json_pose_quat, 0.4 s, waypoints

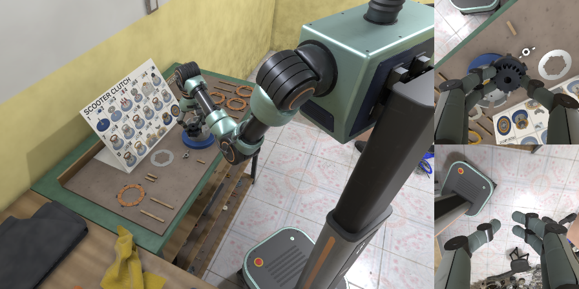R 286 -277 158, 1 0 -100, 64 -77 1, 16, tips 0 -17 146, 12 16 147, -12 16 147. L 503 242 155, 0 -1 -100, 14 99 -1, 33, tips 0 28 145, 12 -22 146, -12 -22 146. Base. Camera -291 648 940, 59 -38 -71, -55 -83 -1
{"right": {"position": [0.286, -0.277, 0.158], "rotation": [0.003, 0.941, 0.338, 0.002], "gripper": 0.016, "thumb": [0.000, -0.017, 0.146], "index": [0.012, 0.016, 0.147], "middle": [-0.012, 0.016, 0.147]}, "left": {"position": [0.503, 0.242, 0.155], "rotation": [0.001, -0.072, -0.997, 0.007], "gripper": 0.033, "thumb": [0.000, 0.028, 0.145], "index": [0.012, -0.022, 0.146], "middle": [-0.012, -0.022, 0.146]}, "base": [0.000, 0.000, 0.000]}

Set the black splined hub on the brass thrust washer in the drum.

{"right": {"index": [0.012, 0.016, 0.146], "middle": [-0.012, 0.015, 0.147]}, "left": {"position": [0.562, 0.189, 0.162], "rotation": [-0.002, -0.006, -1.000, 0.007], "gripper": 0.018, "thumb": [0.000, 0.008, 0.138], "index": [0.012, -0.006, 0.141], "middle": [-0.012, -0.006, 0.140]}}
